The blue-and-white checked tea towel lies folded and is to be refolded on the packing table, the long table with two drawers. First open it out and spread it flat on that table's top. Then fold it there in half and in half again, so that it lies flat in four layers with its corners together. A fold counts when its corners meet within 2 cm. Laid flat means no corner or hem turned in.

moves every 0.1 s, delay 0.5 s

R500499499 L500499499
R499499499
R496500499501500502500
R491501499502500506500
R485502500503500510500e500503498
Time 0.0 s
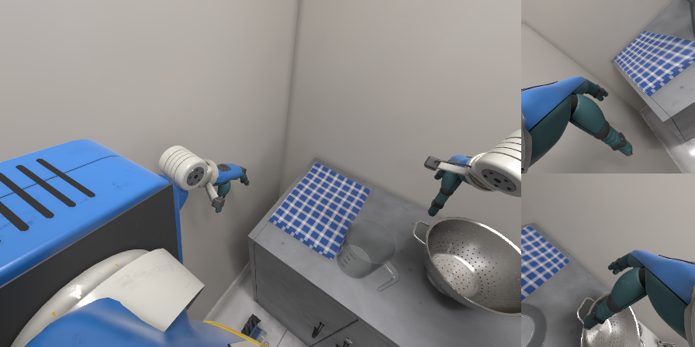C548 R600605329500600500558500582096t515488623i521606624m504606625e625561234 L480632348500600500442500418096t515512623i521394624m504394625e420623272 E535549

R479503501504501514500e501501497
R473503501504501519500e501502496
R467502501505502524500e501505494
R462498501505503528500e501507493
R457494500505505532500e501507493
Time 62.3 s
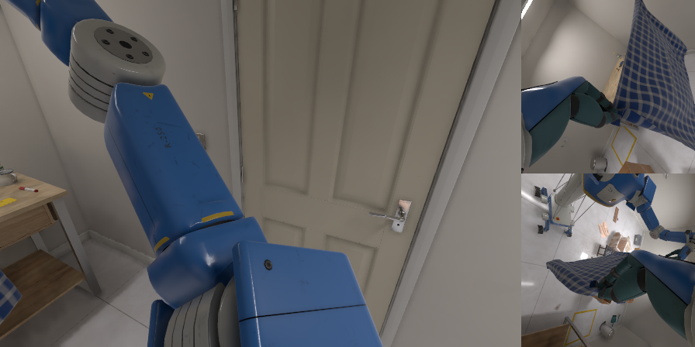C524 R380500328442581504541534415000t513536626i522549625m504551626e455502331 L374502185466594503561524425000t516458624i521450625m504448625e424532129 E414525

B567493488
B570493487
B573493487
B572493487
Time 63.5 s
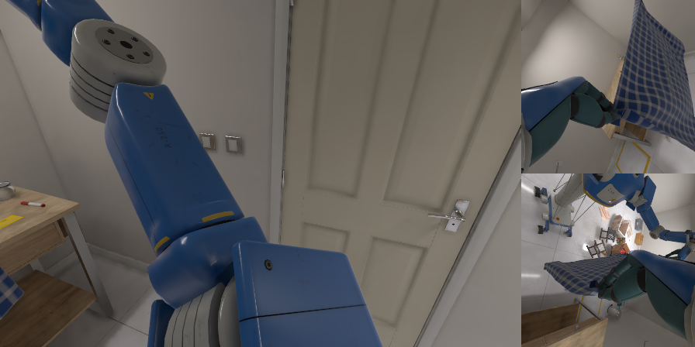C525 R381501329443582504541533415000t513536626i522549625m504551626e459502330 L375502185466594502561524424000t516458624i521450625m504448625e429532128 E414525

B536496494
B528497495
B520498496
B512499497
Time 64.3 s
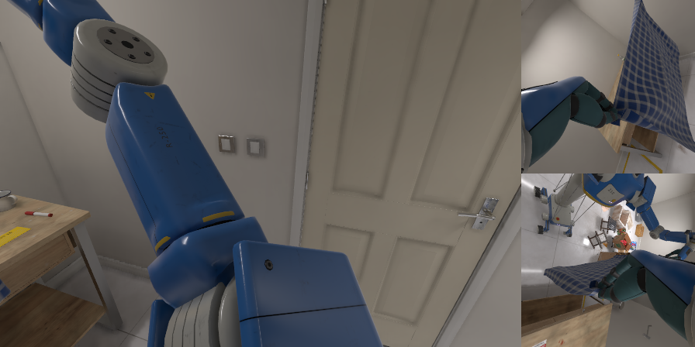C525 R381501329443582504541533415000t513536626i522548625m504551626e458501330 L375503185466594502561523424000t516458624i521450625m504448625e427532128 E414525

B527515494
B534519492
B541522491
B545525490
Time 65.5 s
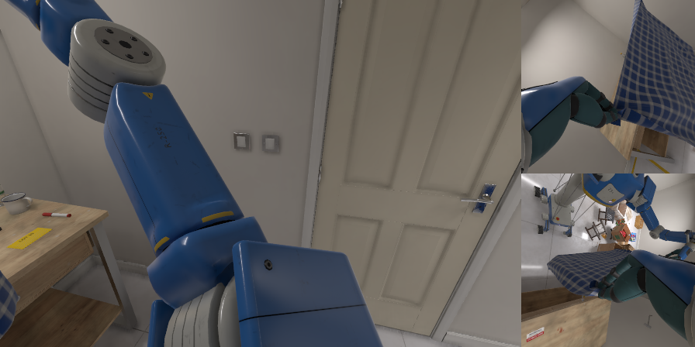C525 R380501328442582504541533415000t513536626i522548625m504551626e457502331 L374502184466594502561524424000t516458624i521450625m504448625e427532129 E414525

B562534486
B559533487
B556531487
B552528488
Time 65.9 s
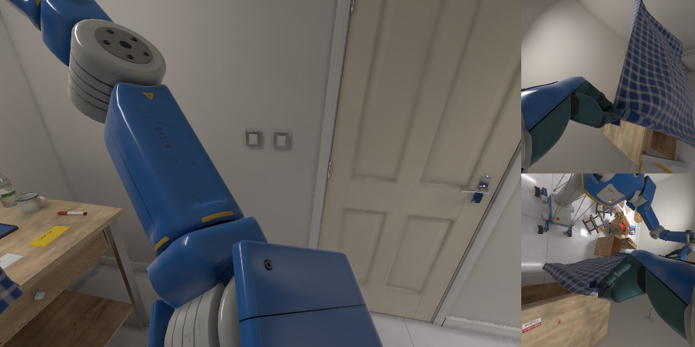C525 R380501329443582504541533415000t513536626i522548625m504551626e459502331 L374502185466594502561524424000t516458624i521450625m504448625e429532129 E414525

B548526489
B541523491
B536519492
B530516494
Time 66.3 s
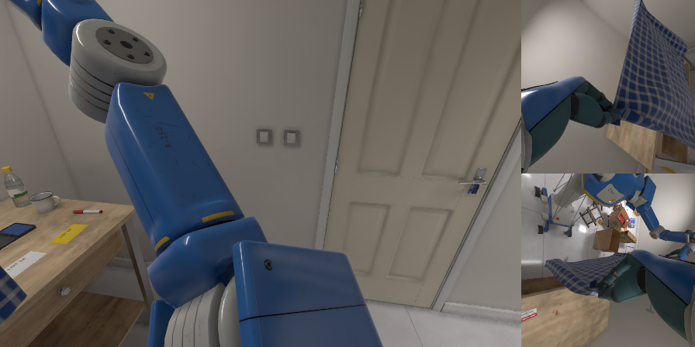C525 R381501329443582504541533415000t513536626i522548625m504551626e459502332 L375503185466594502561524424000t516458624i521450625m504448625e429532130 E414525

B523512495
B514509497
B508505498
hold
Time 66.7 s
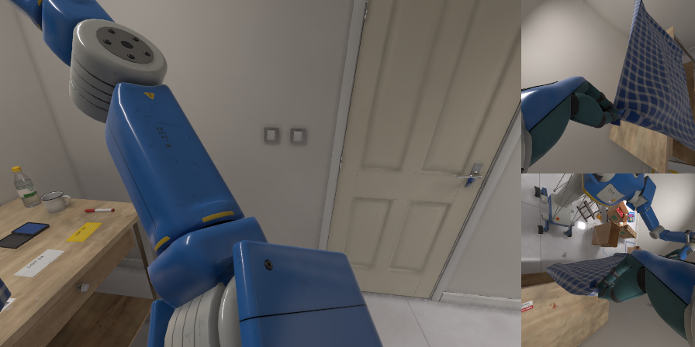C525 R381501329443582504541533415000t513536626i522548625m504551626e459502332 L375503185467594502561524424000t516458624i521450625m504448625e428532130 E414525

hold
hold
hold
hold
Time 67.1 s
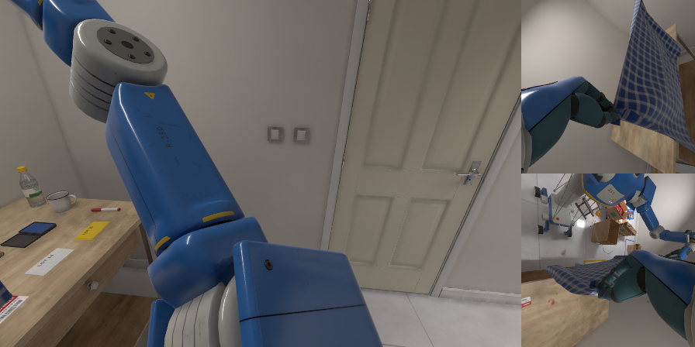C525 R381501329443582504541533415000t513536626i522548625m504551626e458502331 L375503185467594502561524424000t516458624i521450625m504448625e426532129 E414525

hold
hold
hold
hold
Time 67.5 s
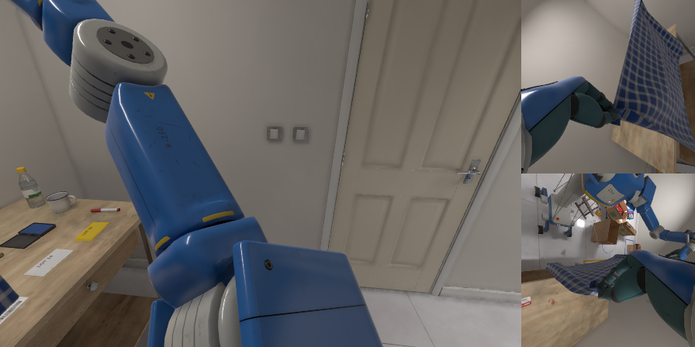C525 R381501329443582504541533415000t513536626i522548625m504551626e456502330 L375502185466594502561524424000t516458624i521450625m504448625e424532128 E414525

hold
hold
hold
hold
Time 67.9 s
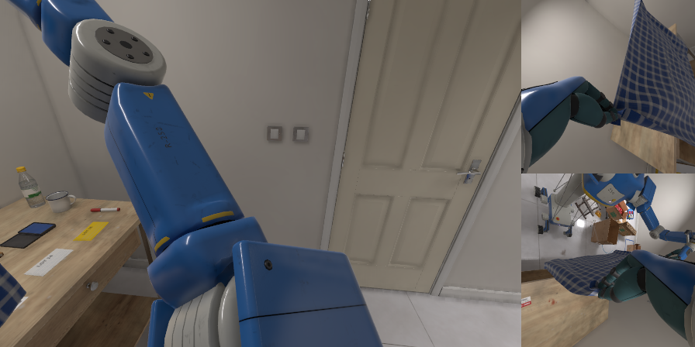C525 R381501329443582504541533415000t513536626i522548625m504551626e456502330 L375502185466594502561524424000t516458624i521450625m504448625e425532128 E414525

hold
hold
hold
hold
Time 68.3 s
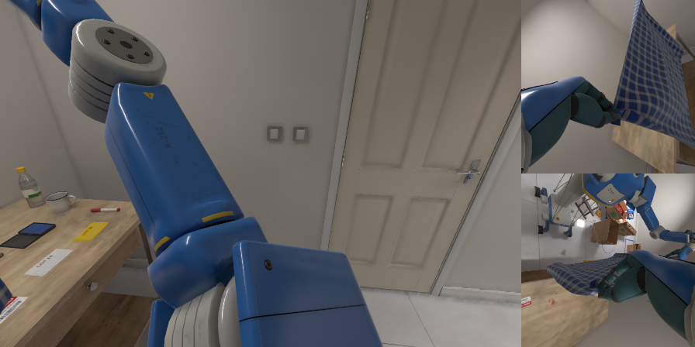C525 R381501328443582504541533415000t513536626i522548625m504551626e456502330 L375502185466594502561524424000t516458624i521450625m504448625e425532128 E414525

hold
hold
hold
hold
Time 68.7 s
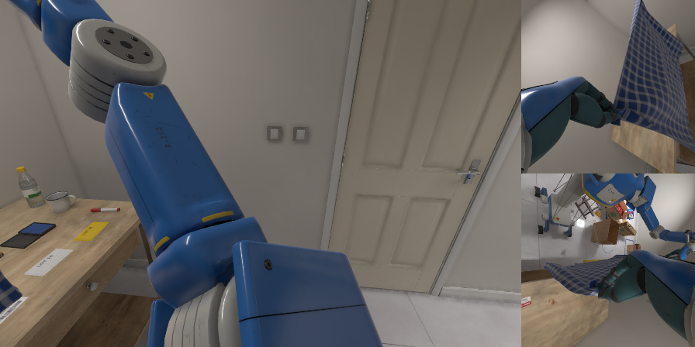C525 R381501329443582504541533415000t513536626i522548625m504551626e456502330 L375502185466594502561524424000t516458624i521450625m504448625e425532128 E414525

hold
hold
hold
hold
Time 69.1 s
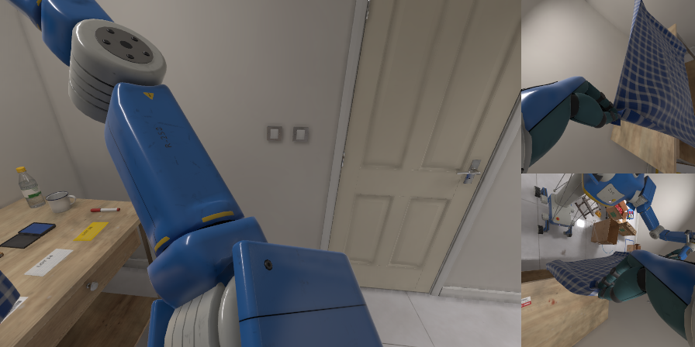C525 R381501329443582504541533415000t513536626i522548625m504551626e456502330 L375502185466594502561524424000t516458624i521450625m504448625e425532128 E414525

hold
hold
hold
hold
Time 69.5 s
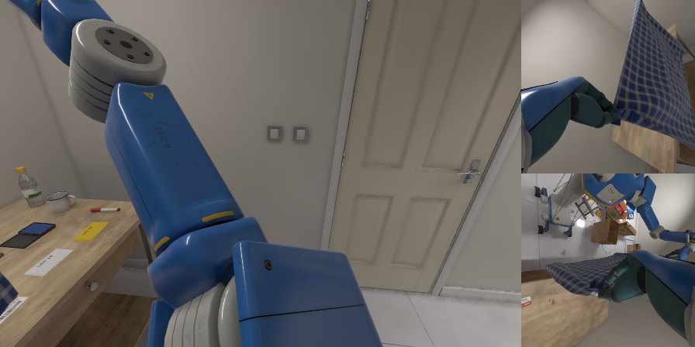C525 R381501328443582504541533415000t513536626i522548625m504551626e456502330 L375502185466594502561524424000t516458624i521450625m504448625e425532128 E414525

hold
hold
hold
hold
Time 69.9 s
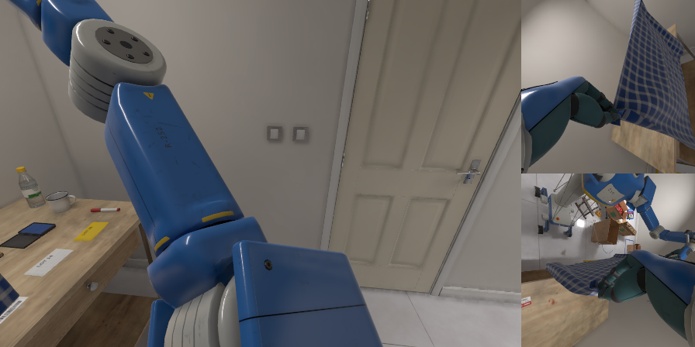C525 R381501329443582504541533415000t513536626i522548625m504551626e456502330 L375502185466594502561524424000t516458624i521450625m504448625e425532128 E414525

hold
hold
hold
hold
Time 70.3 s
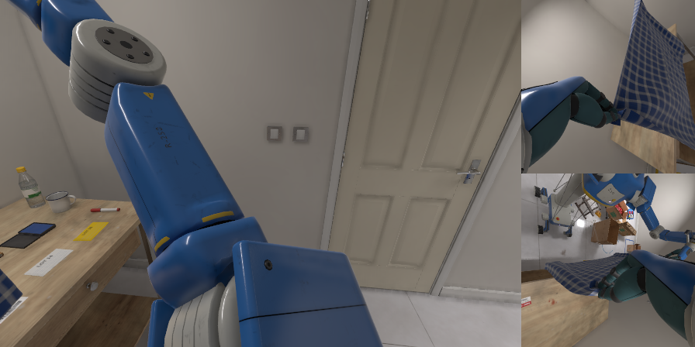C525 R381501329443582504541533415000t513536626i522548625m504551626e456502330 L375502185466594502561524424000t516458624i521450625m504448625e425532128 E414525

R502506498 L501506499
R502514497501499500500t504524492i497488495m500492497 L501514498500501500500t501484494i499511496
R502527497502498500500t504523492i497489495m500493497 L500527496499502499500t501485494i499510496m500505497
R501538496502497501500t504522493 L499538495499503499500t501486495m500505498
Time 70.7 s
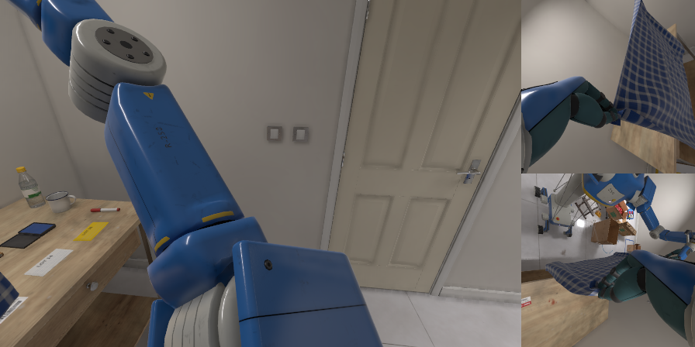C525 R381501329443582504541533415000t513536626i522548625m504551626e456502330 L375502185466594502561524424000t516458624i521450625m504448625e425532128 E414525

R501551495502496501500t506521493i501489495e520521528 L498550493499503499500
R501557494502496501500e519522526 L498556493499504499500
R502562493503496500500e517521522 L498560492499504499500t501486495i500510496
R502561492503496500500i499489496e514519518 L498560492499504499500
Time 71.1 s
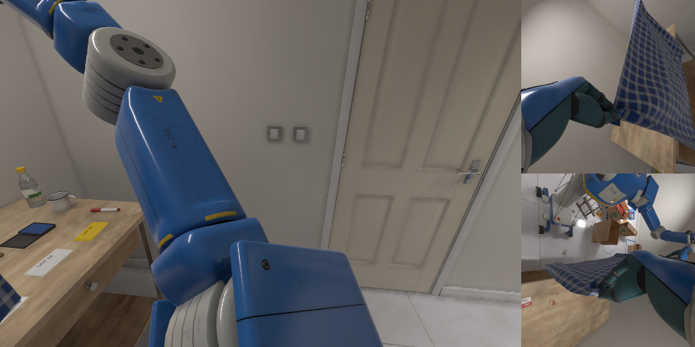C525 R381505328443582505542534416000t511536626i520549625m504551626e458503333 L374506184466594503560524424000t516458624i521449625m504448625e425534127 E414525

R502563492503495500500t505520494e511518515 L498561492499504498500
R501561493503495501500e509516512 L497560492499504498500
R501561494503496501500e506514509 L497560492499504499500
R501561493503496501500 L498561493498504499500
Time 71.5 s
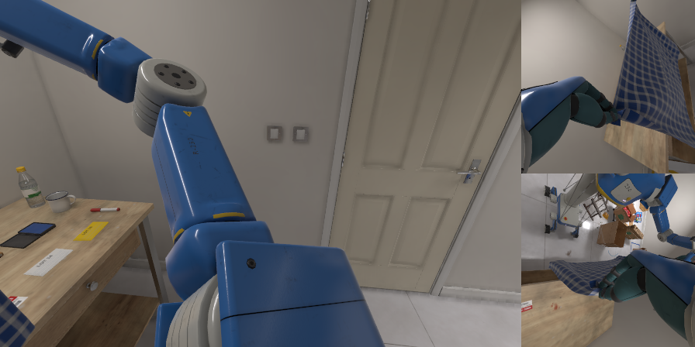C525 R380526326442581505545537419000t512537625i521550625m504552626e465511344 L373527182468595502557521421000t516458624i520450625m504448625e428548119 E414525

R502560493503496501500 L498560493498504499500t500487495
R502561493503496501500 L498560493499504498500
R501561494503496500500 L497560492499504499500
R501560494503495500500e490511501 L497560493499504499500
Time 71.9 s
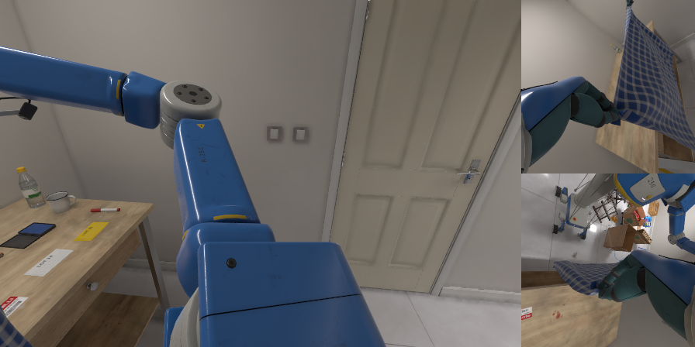C525 R380552323441581505550541424000t512537626i521550625m504551626e471519351 L372553179470595503553519417000t516458624i522450625m504448625e435565113 E414525

R501561493503495501500e489510500 L498561493498504499500
R501559493503496501500e486511499 L498559493498503499500
R502554494503496501500e484512498 L498553493499503499500
R502546495503497501500 L498545494499503499500
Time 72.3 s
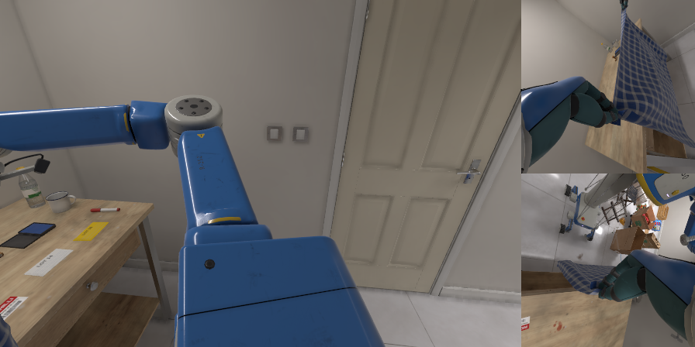C525 R380578320440580505554545429000t512537626i521550625m504551626e472524354 L370578176472596503548517414000t516458624i522450625m504448625e444580109 E414525

R501533496502498501500 L499532496
R501520498501499500500 L500520498499501500500
R502509499 L501509499
L502502499
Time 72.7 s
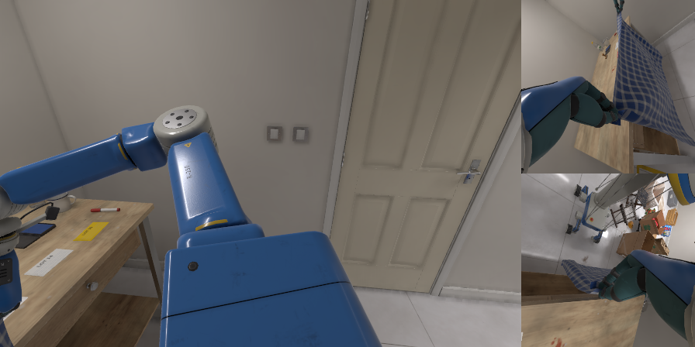C525 R380603318439579505558548434000t512537626i521550625m504551626e468529354 L369603174473596502544514411000t516458624i522450625m504448625e452591109 E414525

hold
hold
hold
hold
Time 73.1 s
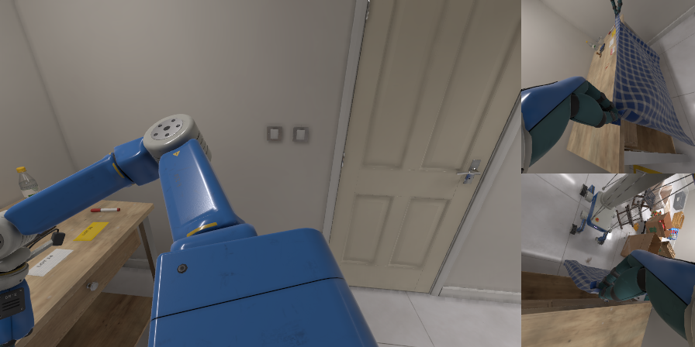C525 R380616317439579505560550437000t512537626i521550625m504551626e463533354 L368616172474597502542513410000t516458624i522450625m504448625e456597110 E414525

hold
R500498500
hold
R501498499
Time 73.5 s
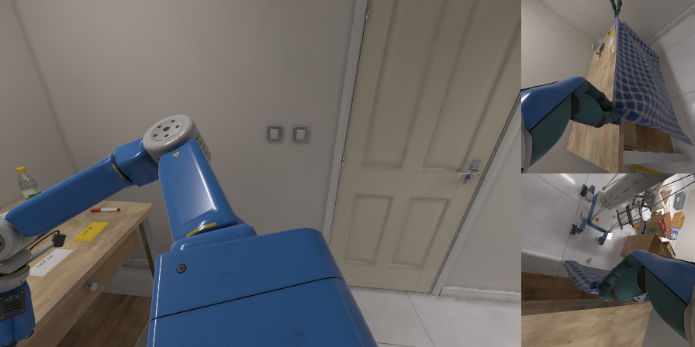C525 R380616317439579505560550437000t512537626i521550625m504551626e463533354 L368616172474597502542513410000t516458624i522450625m504448625e456598110 E414525

hold
hold
hold
hold
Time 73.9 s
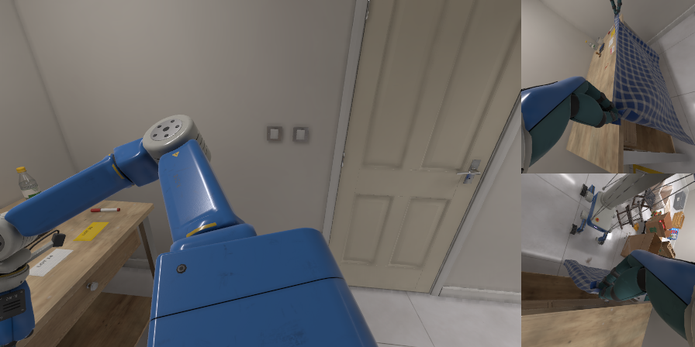C525 R380616317439579505560550437000t512537626i521550625m504551626e463533353 L368616172474597502542513410000t516458624i522450625m504448625e456598110 E414525

B505504499
B517512497
B530522494
B540529492
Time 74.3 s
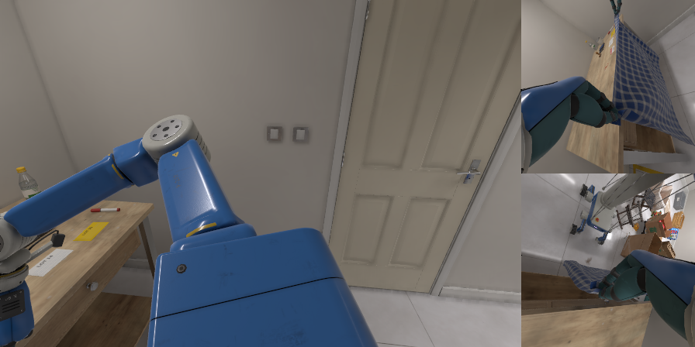C525 R380616316439579505560550437000t512537626i521550625m504551626e463533353 L368616172474597502542513410000t516458624i522450625m504448625e456598110 E414525

B544532492
B543531492
B536526493
B524517495
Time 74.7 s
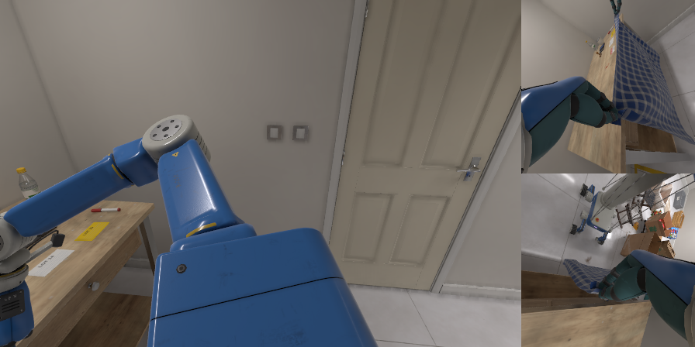C525 R379616316438578504559550437000t512537626i521550625m504551626e461533352 L367615171473596501542513410000t516458624i522450625m504448625e455598109 E414525

B512506498
B508500500
B514498501
B527500501
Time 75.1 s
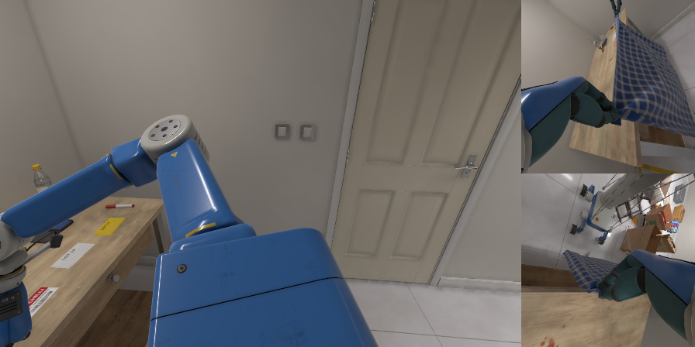C525 R380617316439579505560550438000t512537626i521550625m504551626e466533355 L368617172475597502542513410000t516458624i522450625m504448625e460598112 E414525

B539500501
B549501501
B558501501
B564501501
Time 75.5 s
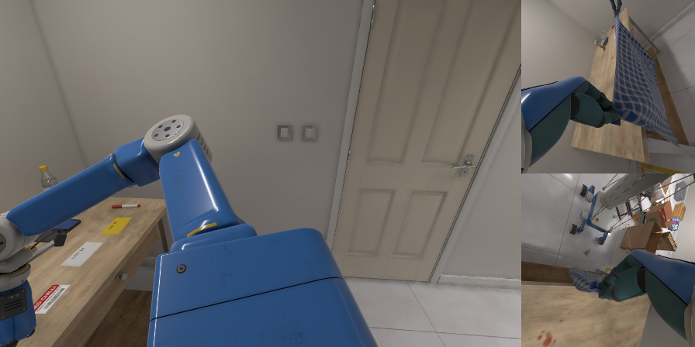C524 R380616318439579505559551437000t512537626i521550625m504551626e463534355 L368616173474596502542513410000t516458624i522450625m504448625e456598112 E414525

B566500501
B568500502
B568500502
B565500501
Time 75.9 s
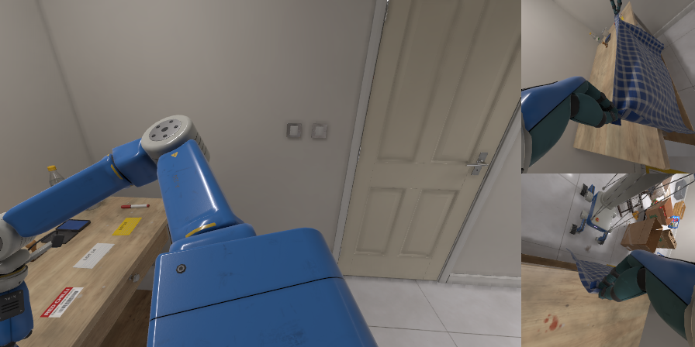C525 R379616316439579505560550437000t512537626i521550625m504551626e465534353 L368616172474597501542513410000t516458624i522450625m504448625e458598110 E414525

B561500501
B554500501
B546500501
B536500501
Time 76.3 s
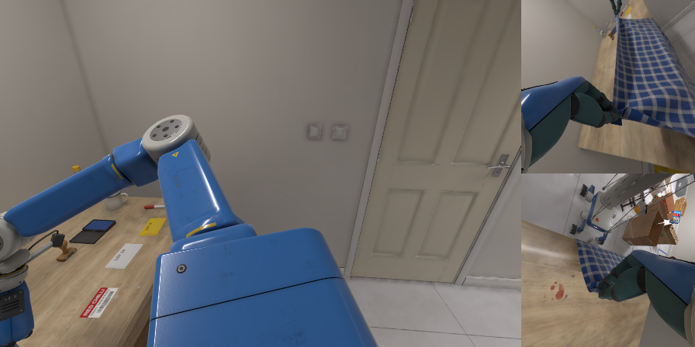C525 R379616316439579505560550437000t512537626i521550625m504551626e466533353 L368616172474597502542513410000t516458624i522450625m504448625e459598110 E414525

B525500501
B512500500
hold
hold
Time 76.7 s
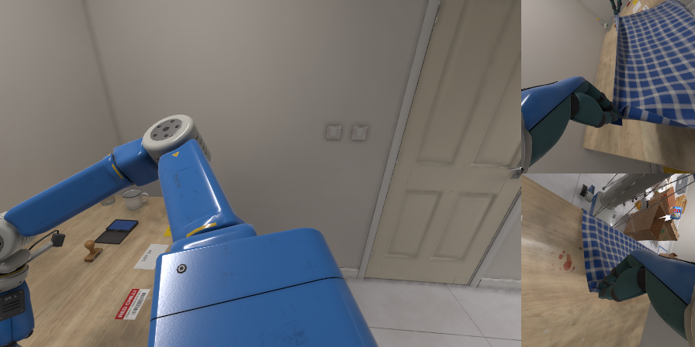C525 R380617316439579505560550437000t512537626i521550625m504551626e467533353 L369617172474597502542513410000t516458624i522450625m504448625e460597110 E414525

hold
hold
hold
hold
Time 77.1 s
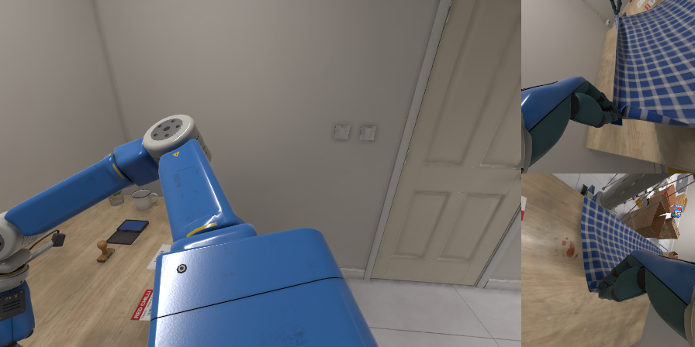C525 R380617316439579505560550437000t512537626i521550625m504551626e465533353 L369617172474597502542513410000t516458624i522450625m504448625e458597110 E414525

L500499500
R502498500
hold
hold
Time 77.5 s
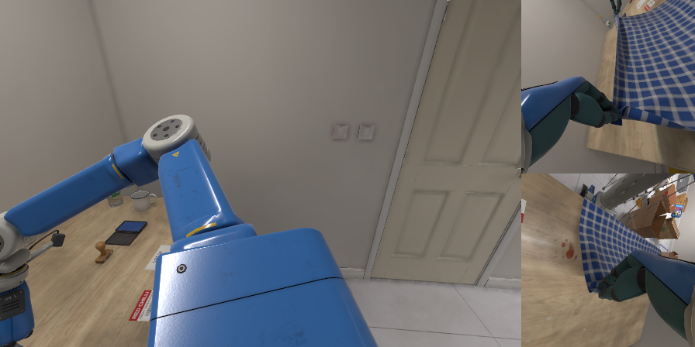C525 R379616316439579505559550437000t512537626i521550625m504551626e462533354 L368616172474596502542513410000t516458624i522450625m504448625e455598110 E414525

hold
R498503500 L496503500
R495507499501499501500 L491508500500500501500
R491514499501499502500 L484515500500500502500
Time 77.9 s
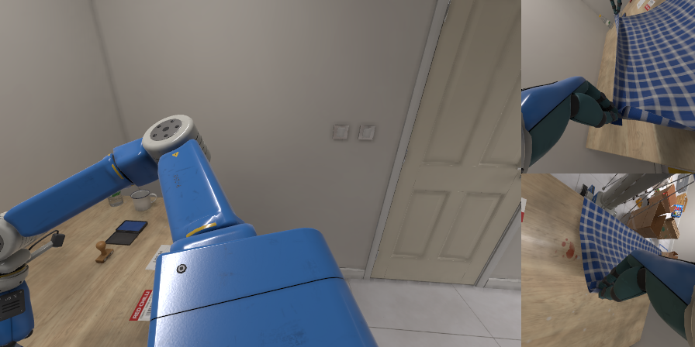C525 R380616316439579505560550437000t512537626i521550625m504551626e463533353 L368616172474597502542513410000t516458624i522450625m504448625e456598110 E414525

R487520499502498503500 L476521499500500504500
R483527499502497503500 L469528499500500504500
R479530499503497504500 L464531500501500505500
R478532499503497505500e476517489 L462534500501500505500
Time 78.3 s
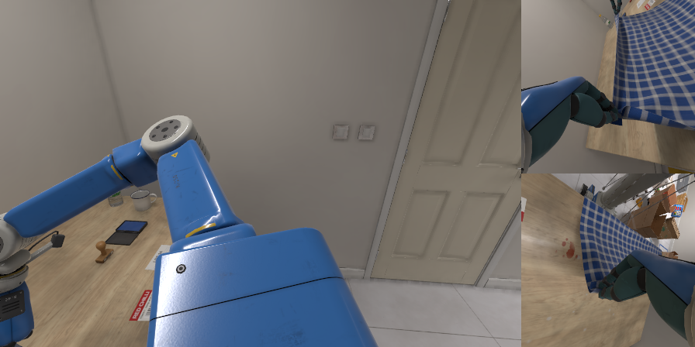C525 R379617316439579505560550437000t512537626i521550625m504551626e462534353 L367617172474597502542513410000t516458624i522450625m504448625e455598110 E414525

R478531499503497505500e477517488 L463532500500499505500
R479529500503497504500e477519487 L463531500498499505500
R478526500503497504500e479520487 L463528501496498504500
R478525501503497504500e481521487 L463525502495497504500
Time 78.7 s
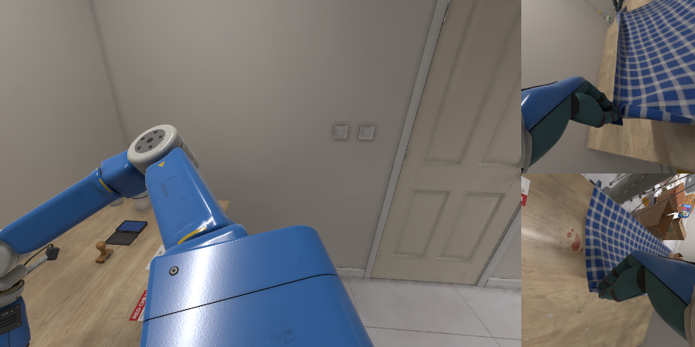C525 R372627316436576505560554441000t512537626i521550625m504551626e456538351 L356627172470595502541515410000t516458624i522450625m504448625e452601115 E414525

R477523501504497505500e481522486 L463523504493497503500
R479521502504497505500e482521486 L467522504492496502500
R481519501503497505500e485518487 L471520504492496501500
R487516501502498504500 L479517502492496501500
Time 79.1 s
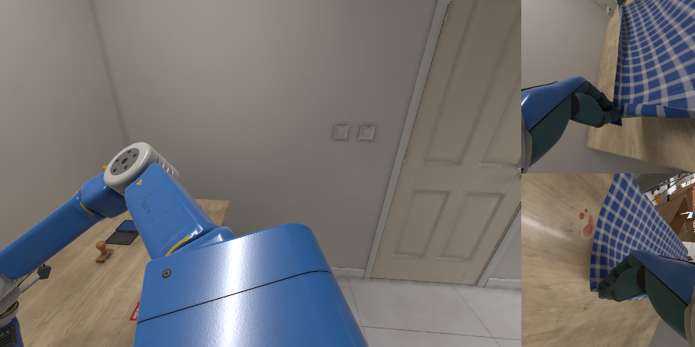C525 R363639316431572505559560446000t512537626i521550625m504551626e447545347 L340641172464593501540517410000t516458624i522450625m504448625e444606125 E414525

R491513501502499504500 L487514502493496501500
R495508501 L494510501495497501500
R498504500 L498505500497498501500
R501501499500500501500 L500503499
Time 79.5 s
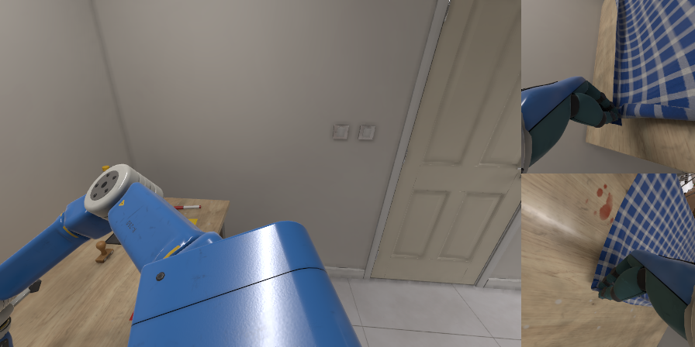C525 R354649316427568505558566451000t512537626i521550625m504551626e440553341 L325651173461592491544510411000t516458624i522450625m504448625e434605136 E414525

hold
hold
R501498500
L502498499
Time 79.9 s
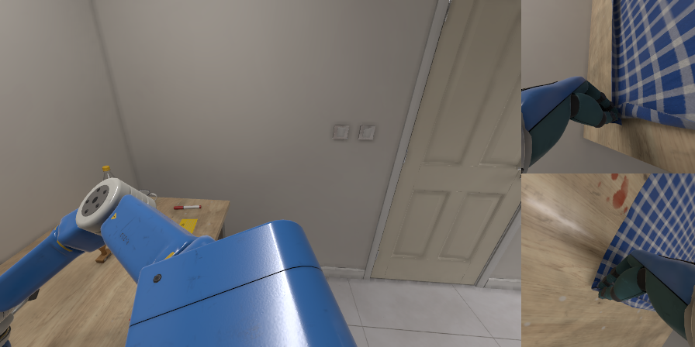C525 R349655317424565505556569454000t512537626i521550625m504551626e437558338 L320657174461590481548502412000t516458624i522450625m504448625e428602144 E414525

hold
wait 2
E510504
E532513
E563524
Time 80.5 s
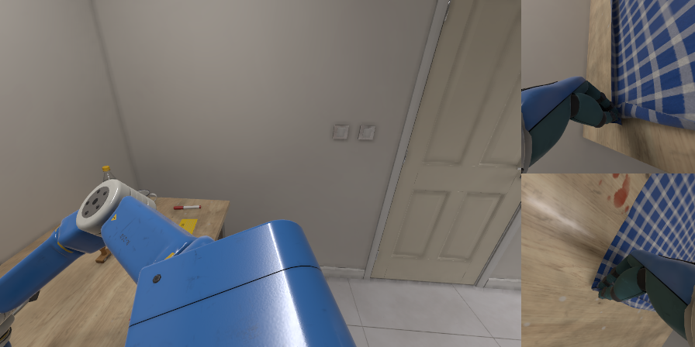C525 R349655317424564505555569454000t512537626i521550625m504551626e437559338 L319658174461590480549502413000t516458624i522450625m504448625e427603145 E414525

E595536
E623547
E645556
E659561
E664563
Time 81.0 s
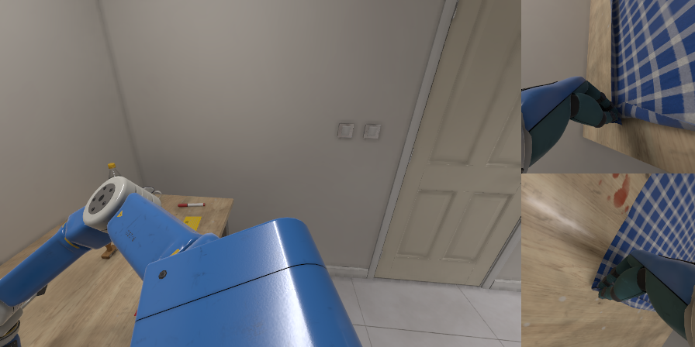C526 R353655322424564508553569452000t512537626i521550625m504551626e441559341 L318657180461590482545502411000t516458624i522450625m504448625e424602148 E416526

E658561
E644555
E622547
E592535
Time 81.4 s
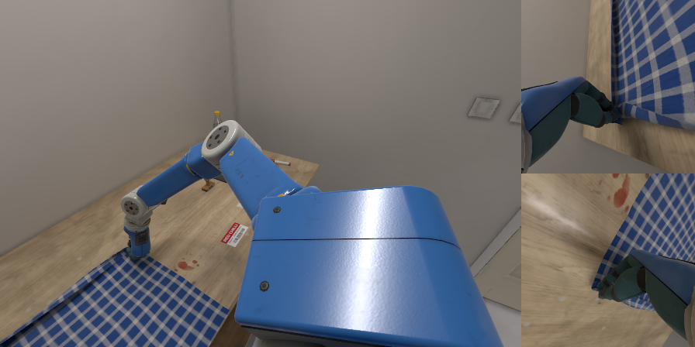C536 R409651379435564541527569433000t512537626i521550625m504551626e496555356 L315653267457590501501502400000t516458624i522450625m504448625e397598190 E442536

E557522
hold
hold
hold
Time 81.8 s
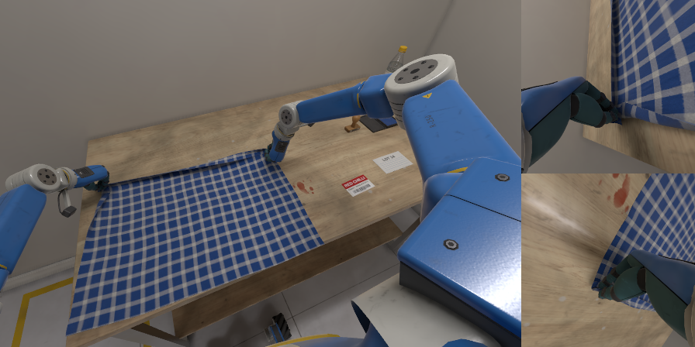C551 R522646406474564572479569431000t512537626i521550625m504551626e576550334 L379648376467590528439502421000t516458624i522450625m504448625e395593266 E481551

hold
hold
hold
R501499501 L501498499
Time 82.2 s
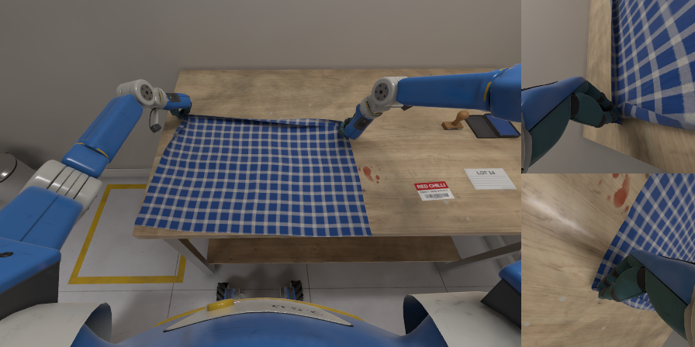C558 R575644392498564577459569441000t512537626i521550625m504551626e604548307 L430646409477590537417502444000t516458624i522450625m504448625e411591299 E499558

R502499503 L502498499
R504499506 L505499500
R505499510 L506499501
R507499513 L508499501
R507499515 L508499501
R508499514 L509499501
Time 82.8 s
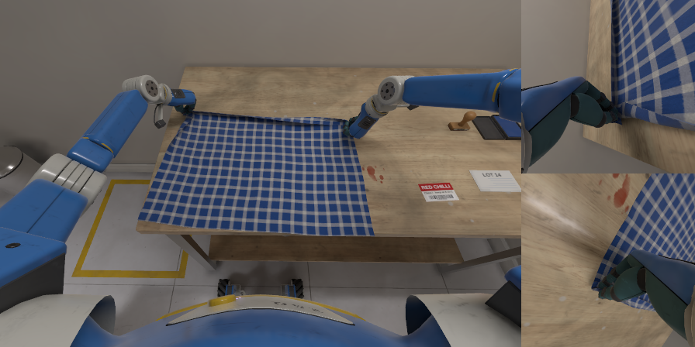C558 R577644391499564577458569441000t512537626i521550625m504551626e605548306 L432646410477590537417502445000t516458624i522450625m504448625e412591300 E500558

R506498512 L508499501
R505498508 L506499500
R503499505 L503499499
hold
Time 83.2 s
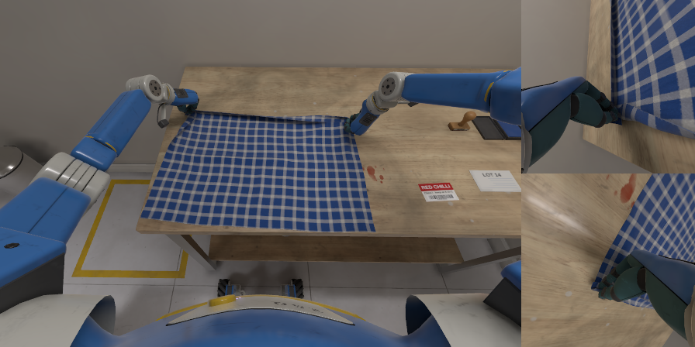C558 R579644396499564577458569441000t512537626i521550625m504551626e603551307 L435646411477590537417502445000t516458624i522450625m504448625e413591301 E500558

hold
hold
hold
hold
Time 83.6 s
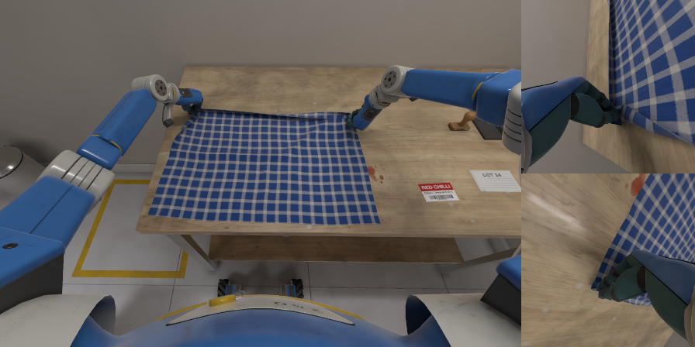C558 R582644401499564576458569441000t512537626i521550625m504551626e600555309 L438647411477590537417502445000t516458624i522450625m504448625e415591302 E500558

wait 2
Rt504516495i500492497m501496498 Lt500490496i498506497m500502498
Rt504503497i500505500m500507499 Lt500503499i500494501m500492500
Rt503488499i500519501m500515500 L500498498t499517500i500483501m500485500
Rt502482499i500523501m500519500 Lt500522501i500481501m500483500
Rt501482500i500521500m500514500 Lt500519501i499481499m500483500
Rt500490499i500512498m500511499 Li499483498m501485499
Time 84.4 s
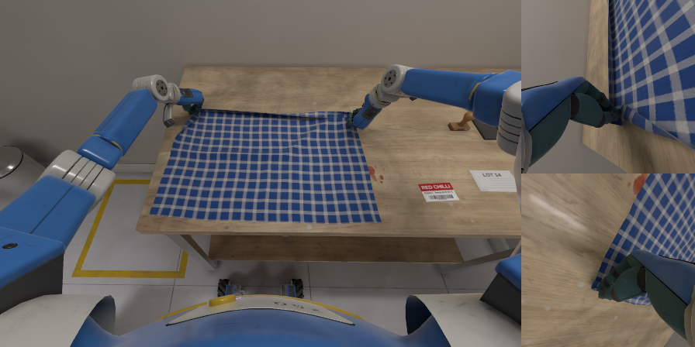C558 R582644402499564577458569441000t512537626i521550625m504551626e599556309 L438647411477590537417502445000t516458624i522450625m504448625e415591302 E500558

Rt500497500 Li499487497m501489499
Ri500501499m500503500 Li499491498
Lm500498500
Li499499501m500501501
